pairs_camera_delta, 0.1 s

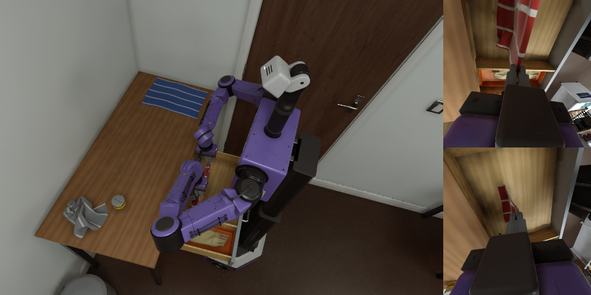R -65 69 1366, 8 60 80, 97 12 -19, 2. L -105 219 1257, 9 60 79, 97 12 -20, 8. Base. Camera 1365, 14 -56 -82

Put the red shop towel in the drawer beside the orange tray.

R: position x=+18 y=+15 z=+15 rotation rx=-0.4 ry=+0.8 rz=-0.6 grip=-2 | L: position x=+18 y=+15 z=+15 rotation rx=-0.1 ry=+0.5 rz=-0.3 grip=-3 | base forward=+0 left=+0 turn_left=+0.0
